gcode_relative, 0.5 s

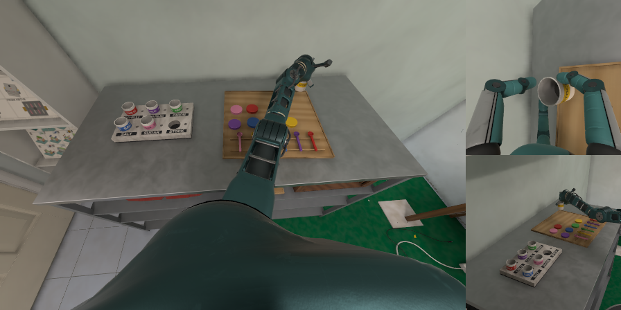R 719 -496 111, 50 -61 -61, -39 47 -79, 44, tips 0 -22 148, 30 17 152, -30 17 152. Base. Camera 98 -15 526, 53 -11 -84, -21 -98 0

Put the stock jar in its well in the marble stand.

G91 G1 X-0.5 Y0.5 Z47.0 A0.0 B0.0 C0.0 S29.0
